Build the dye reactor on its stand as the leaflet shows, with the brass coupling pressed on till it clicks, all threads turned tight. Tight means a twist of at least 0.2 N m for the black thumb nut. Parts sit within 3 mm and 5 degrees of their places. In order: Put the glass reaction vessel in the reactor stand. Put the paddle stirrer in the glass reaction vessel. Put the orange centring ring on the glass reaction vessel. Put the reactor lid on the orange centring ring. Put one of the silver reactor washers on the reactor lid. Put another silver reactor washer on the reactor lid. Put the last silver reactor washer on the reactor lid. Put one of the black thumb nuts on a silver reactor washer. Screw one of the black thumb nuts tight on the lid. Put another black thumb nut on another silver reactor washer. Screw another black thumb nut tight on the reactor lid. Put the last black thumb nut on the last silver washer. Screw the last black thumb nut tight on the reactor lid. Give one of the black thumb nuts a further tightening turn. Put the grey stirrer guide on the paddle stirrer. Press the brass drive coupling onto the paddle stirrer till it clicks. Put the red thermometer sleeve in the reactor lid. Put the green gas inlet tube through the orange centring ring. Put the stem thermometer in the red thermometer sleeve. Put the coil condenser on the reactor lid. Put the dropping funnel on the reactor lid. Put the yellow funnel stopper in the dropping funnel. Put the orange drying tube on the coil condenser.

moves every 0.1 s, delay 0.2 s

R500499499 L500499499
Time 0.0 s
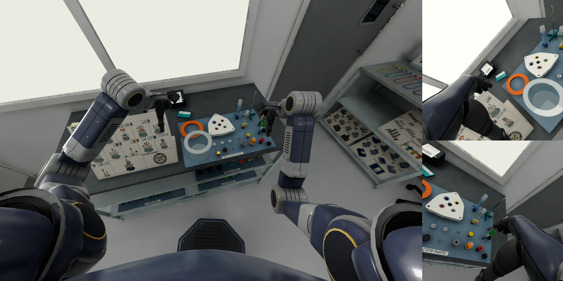C556 R556621355500600500504500600096t515488623i521606624m504606625r487607622l472604602e558626276 L452605349500600500496500400096t515512623i521394624m504394625r487393622l472396602e395598289

hold
Ri501500500r500489501l500498501
Ri502500500m501500500r500458494l502476507
Ri502500500m502500500r502437467l506446496
Rm502500500r503449447l507439468
Rr502476456l505461455
Rl501489465
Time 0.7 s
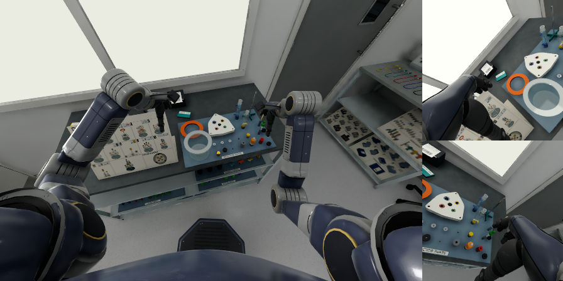C556 R556621355500600500504500600096t515488623i523605624m505606625r488551603l476563606e558626276 L452605349500600500496500400096t515512623i521394624m504394625r487393622l472396602e395598289

Rr500500496l500501484
Rt500501500i501498501m500499500r500501495
R499501499t500509501i501488501m500491500r500501496l501500497 L494501498500498500500
R497502499t500511501i500486501m500488500 L482503497498495500500
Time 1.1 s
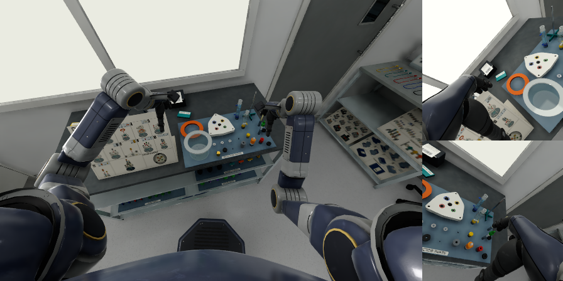C556 R556621355500600500504500600096t515488623i523606624m506606625r490539570l478539562e558626276 L452605349500600500496500400096t515512623i521394624m504394625r487393622l472396602e395598289

R493502498500499500500t500515501i500488500m500488500 L468506494497491499500
R491503498t500512500i500490499m500488500l500500499 L455508492496488499500
R489504499500499500500t500513500i500489500m500488500 L448510489495486498500e487507471
R487504499500498500500t500514500i500488500m500488500 L447511486494485498500e488506470
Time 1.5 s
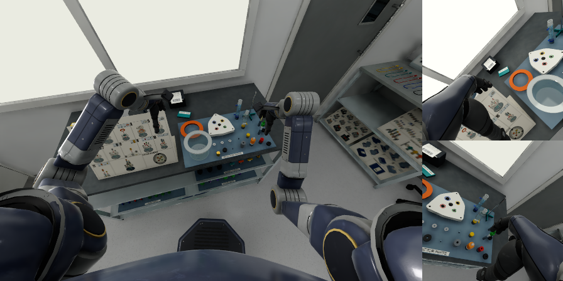C556 R553622354500600500504500600072t515504624i524589625m506592625r490540566l479539560e557626275 L439608348501600496508496400096t515512623i521394624m504394625r487393622l472396602e391601281

R486505499t500513500i500487500m500488500 L449511483495484498500e491508470
R485506499501498500500t500510500i500488500m500488500 L451511481495484497500e494509469
R483508498t500509500i500488500m500488500 L452512478495485497500e496509469
R481508498500498500500t500509500i500488500m500488500 L452512476495485497500e498508470
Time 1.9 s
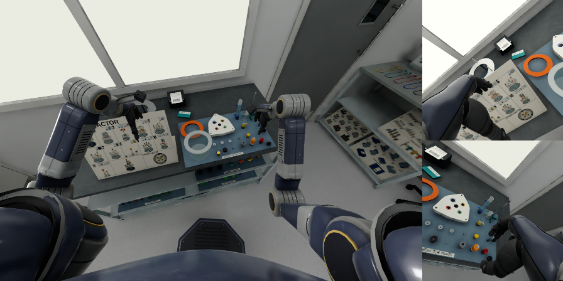C556 R548624355500600500502500600044t515517624i524575625m506578625r490540566l479539560e556627274 L419612342507599490528488405096t515512623i521394624m504394625r487393622l472396602e387604267

R481508499500498500500t500510500i500492500m500488500 L453513473495485496500e500509470
R481508499500498500500t500510500i500494500m500495500 L455514471495485495500e503509471
R480508499500498501500t500504500m500495500 L458516469495485495500e505509471
R481508499500498501500t500504500 L459516467496485494500e506508472
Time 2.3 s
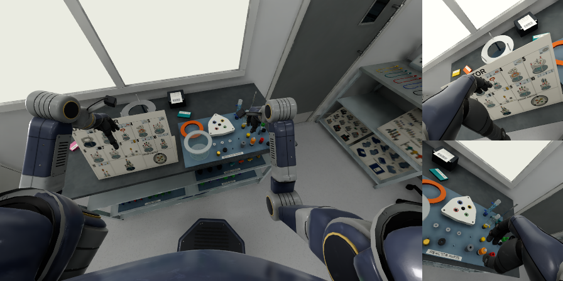C556 R539628355500600500498500600019t515528625i524562626m506563626r490540566l479539560e554628272 L398618331516597485548479415096t515512623i521394624m504394625r487393622l472396602e387609253

R481508499500497500500t500505499i499496499m500496499 L461518466496485494500
R481508499t501517494i498491497m500492496r500500497l500500498 L463520464496485493500
R481508499501498500500t500501500i500501500m501500500r501500500l501500500 L466522463497485493500
R481508499501498500500i501503501m500502501r500500501 L468524462498486493500
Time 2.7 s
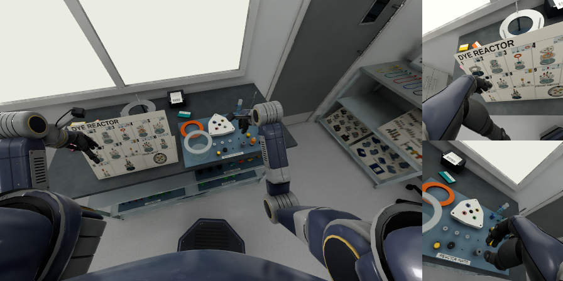C556 R530631355500600500495500600009t515535624i523558625m506559625r490540566l479539560e552629272 L380626317529594484563468430096t515512623i521394624m504394625r487393622l472396602e391613241

R481508498500498500500m500504502l500500501 L470526462498486493500
R481508498500498501500 L473529462498487492500e519513491
R482508499500498501500 L476532462498488492500e524518501
R482508499500497500500t500499500 L480535463498489493500e526519508
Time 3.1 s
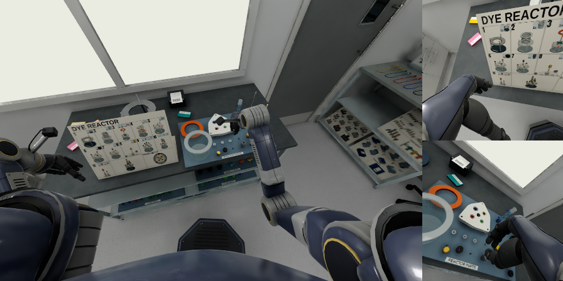C555 R521635355500600500492500600009t515535624i524559625m506559625r490540566l479539560e550629271 L366638301544589488573457446096t515512623i521394624m504394625r487393622l472396602e399618234

R481507500 L484539465499490493500e524517511
R481508499500498500500 L487542466499491494500e521514512
R481508499500498500500 L490544468498492495500e518511513
R481508499501498501500 L494545471498494495500e515509513
